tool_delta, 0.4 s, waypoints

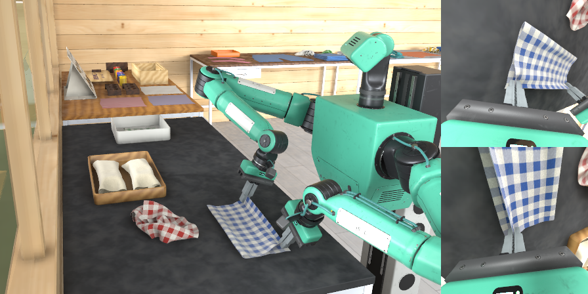R 91 623 1291, -38 93 2, -88 -35 -33, 2. L 184 624 1032, -31 85 43, -36 -52 78, 2. Base. Camera 649, 1 33 94, 100 -2 0

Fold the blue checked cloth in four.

R500499501500500500498 L500499500501501500499 B500500500
